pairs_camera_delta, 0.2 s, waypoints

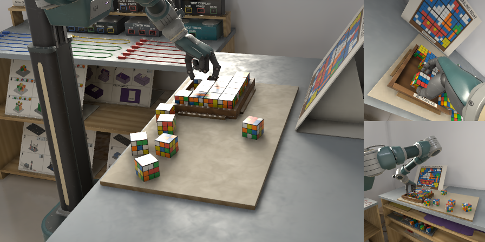R 63 -137 1556, 9 88 46, 94 8 -34, 48, tips 14 16 124, 24 78 126, 6 79 126, -10 41 63, -22 40 57. Base. Camera 657, -6 -89 -46

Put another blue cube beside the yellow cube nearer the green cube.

position x=-1 y=-4 z=-1 rotation rx=-3.3 ry=+4.3 rz=-7.9 grip=+1 thumb thumb_x=+0 thumb_y=+0 thumb_z=+0 index index_x=+0 index_y=-1 index_z=+0 middle middle_x=+0 middle_y=-1 middle_z=+0 ring ring_x=+0 ring_y=+0 ring_z=+2 little little_x=+0 little_y=+0 little_z=+1 | base forward=+0 left=+0 turn_left=+0.0
